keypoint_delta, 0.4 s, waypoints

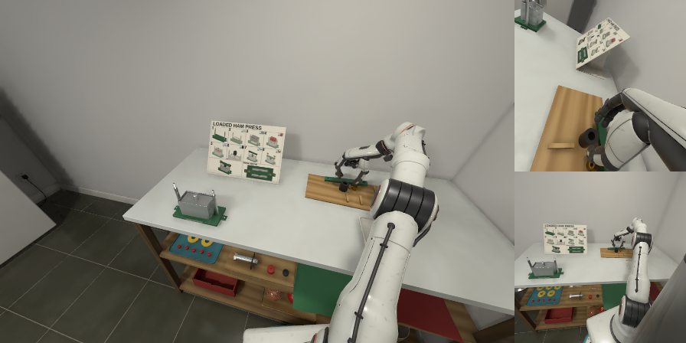R 444 540 692, -1 100 0, -72 -1 70, 52, tips 21 30 177, 34 103 178, 9 103 178, -14 57 94, -31 55 84. Base. Camera 625, 0 59 81, 100 0 0

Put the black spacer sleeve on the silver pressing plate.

R494533500499499502506500496t500500500i500500500m500501500r500500500l500500500 B500500500
